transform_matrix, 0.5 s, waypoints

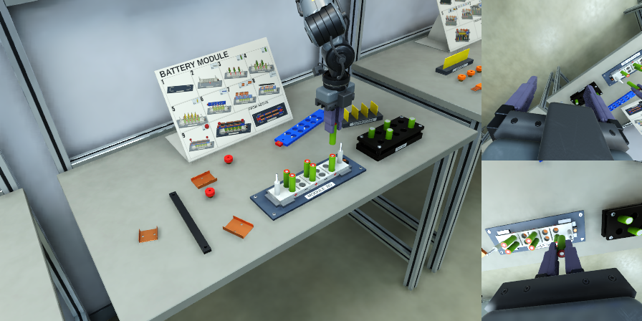R 257 -412 154, 0 1 -100, -78 62 0, 17. L 319 -40 348, 0 0 -100, 0 -100 0, 94. Base. Camera 1215 -317 747, -75 -30 -59, -31 95 -8
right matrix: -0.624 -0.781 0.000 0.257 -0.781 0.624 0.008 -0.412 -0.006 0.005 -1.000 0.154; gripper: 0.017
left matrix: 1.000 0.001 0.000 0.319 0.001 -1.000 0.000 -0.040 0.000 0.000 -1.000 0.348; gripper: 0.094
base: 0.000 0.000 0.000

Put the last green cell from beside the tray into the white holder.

right matrix: -0.624 -0.782 0.002 0.273 -0.782 0.624 0.005 -0.423 -0.005 0.001 -1.000 0.099; gripper: 0.000
left matrix: 1.000 0.001 0.000 0.318 0.001 -1.000 0.000 -0.039 0.000 0.000 -1.000 0.348
